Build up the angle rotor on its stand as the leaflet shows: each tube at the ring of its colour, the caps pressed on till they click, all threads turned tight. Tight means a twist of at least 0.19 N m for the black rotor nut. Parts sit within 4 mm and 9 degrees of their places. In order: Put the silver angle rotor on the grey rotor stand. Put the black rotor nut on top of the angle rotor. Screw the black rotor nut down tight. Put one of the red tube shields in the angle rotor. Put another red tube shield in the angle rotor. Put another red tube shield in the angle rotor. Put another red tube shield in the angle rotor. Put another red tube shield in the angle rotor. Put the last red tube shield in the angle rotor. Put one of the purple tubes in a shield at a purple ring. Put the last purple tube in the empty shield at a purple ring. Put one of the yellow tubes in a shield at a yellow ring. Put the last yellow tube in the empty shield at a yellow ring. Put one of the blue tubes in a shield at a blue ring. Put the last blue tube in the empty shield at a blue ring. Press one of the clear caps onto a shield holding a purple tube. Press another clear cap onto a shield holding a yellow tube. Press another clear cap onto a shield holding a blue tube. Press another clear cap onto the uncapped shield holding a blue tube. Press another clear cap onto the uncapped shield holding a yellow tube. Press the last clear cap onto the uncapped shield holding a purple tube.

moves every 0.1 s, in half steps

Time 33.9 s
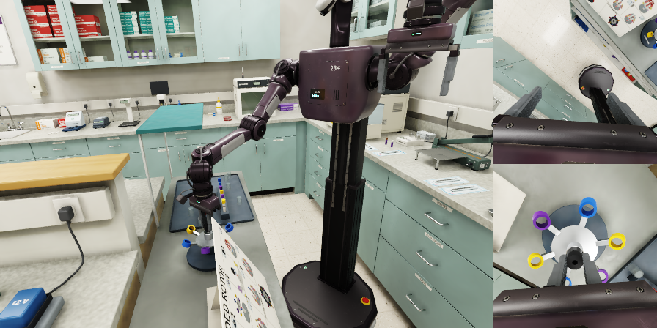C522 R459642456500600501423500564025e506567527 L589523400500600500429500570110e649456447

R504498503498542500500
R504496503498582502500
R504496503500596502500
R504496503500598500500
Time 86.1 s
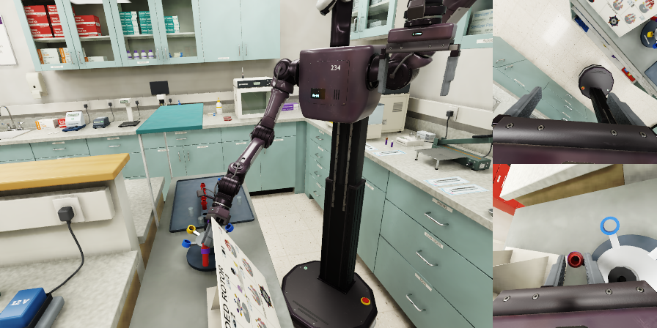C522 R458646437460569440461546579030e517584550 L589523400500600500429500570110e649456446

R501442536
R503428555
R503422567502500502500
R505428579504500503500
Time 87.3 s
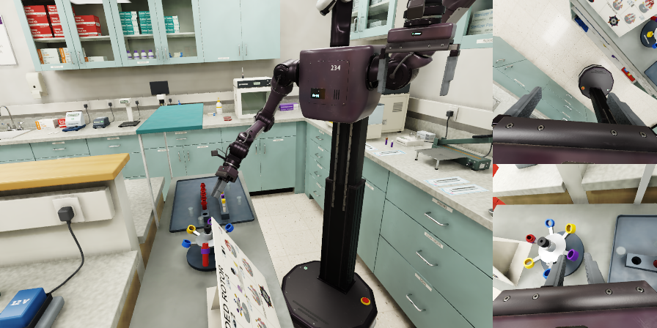C522 R462629492450572452454525585030e522577602 L589523400500600500429500570110e649456446

R468534601516500514500e488454555
R456532597514500514500e486456546
R449532592513500512500e487462535
R448536588513500512500
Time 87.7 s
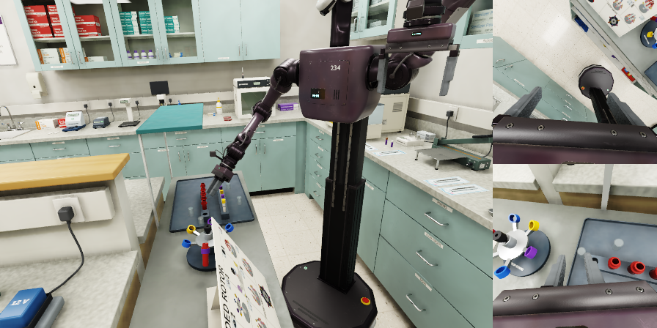C522 R453637513443572460452511587030e520567613 L589523400500600500429500570110e649456446

R450538582513500512500
R463540564511500508500
R476538541507500505500
R489522521
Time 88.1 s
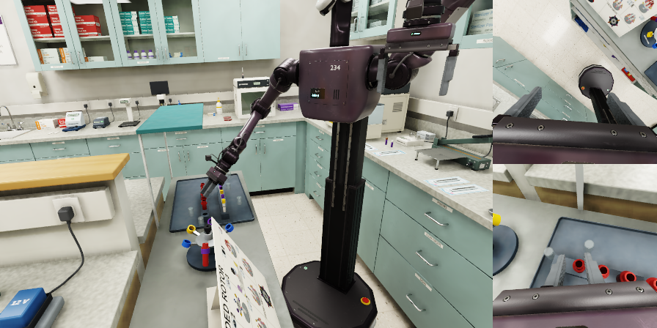C522 R444644526439571465451501587030e519564615 L589523400500600500429500570110e649456446

hold
hold
hold
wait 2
R502500498
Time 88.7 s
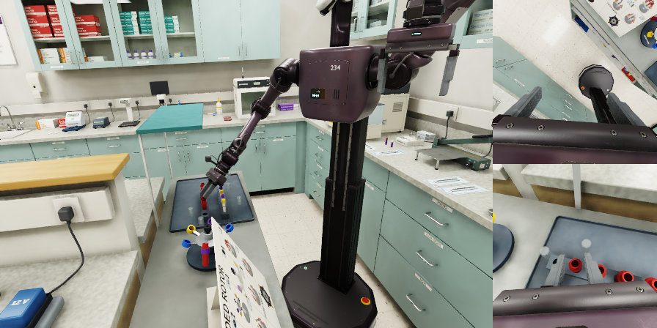C522 R443646528438571465452501587030e519564615 L589523400500600500429500570110e649456446

hold
hold
R504498501
hold
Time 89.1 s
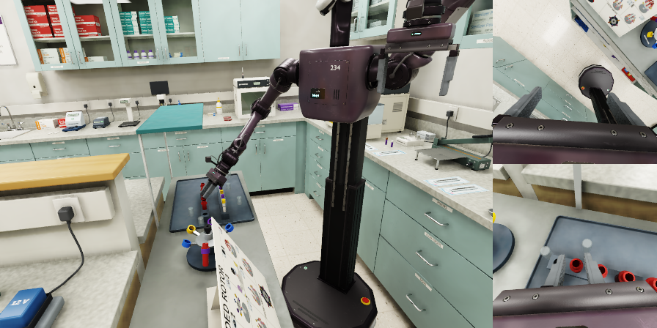C522 R444647528438571465451501587030e519565615 L589523400500600500429500570110e649456446

hold
R502512500
R502526500
R500526500
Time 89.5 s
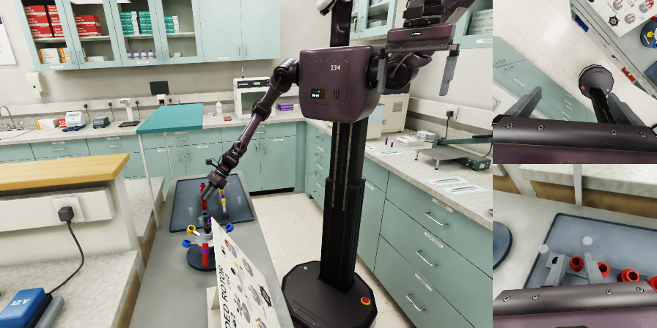C522 R444650527438571465452501587030e520566613 L589523400500600500429500570110e649456446

R502522500
R502514500
R502506502
hold
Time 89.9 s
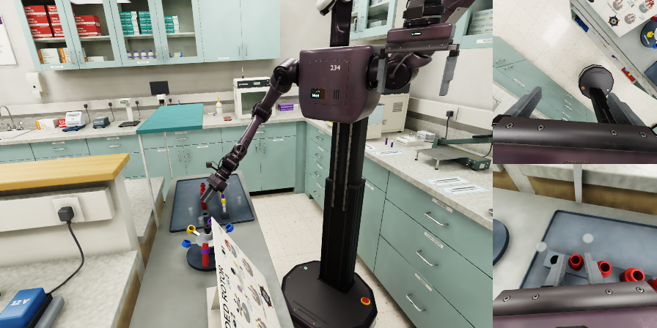C522 R444653527438571465451501587030e520568612 L589523400500600500429500570110e649456446

hold
R502500502500500500479
hold
R502498500
hold
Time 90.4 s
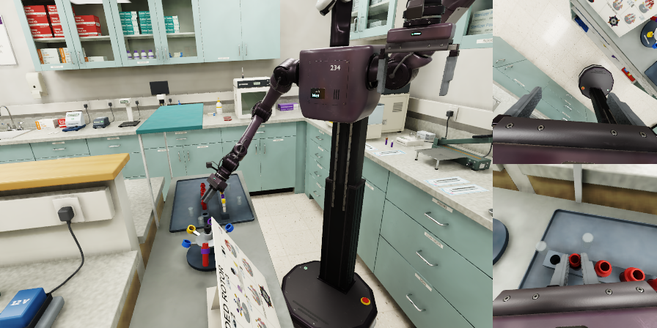C522 R444653527438571465451501587019e521568612 L589523400500600500429500570110e649456446

hold
hold
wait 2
R502478500
R502458500
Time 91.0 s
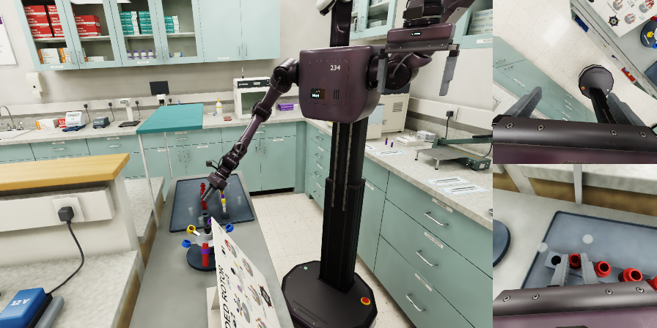C522 R444652527438571465452501587018e520567612 L589523400500600500429500570110e649456446

R502450500
R504448499e488474516
R504438482498500498500e484478512
R509432461495500493500e486490502
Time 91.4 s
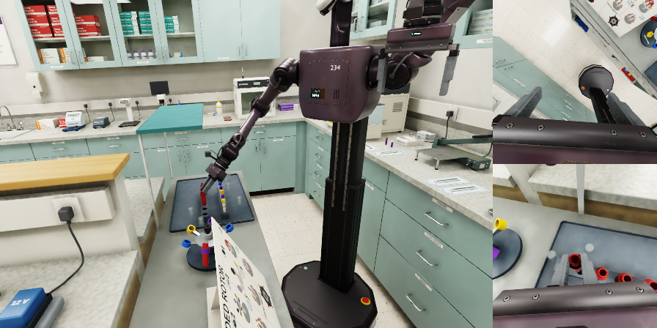C522 R444640526439571465451501587018e518562616 L589523400500600500429500570110e649456446

R517440436493498489500
R524450414492498485500
R527462403490498483500
R528472399488498482500
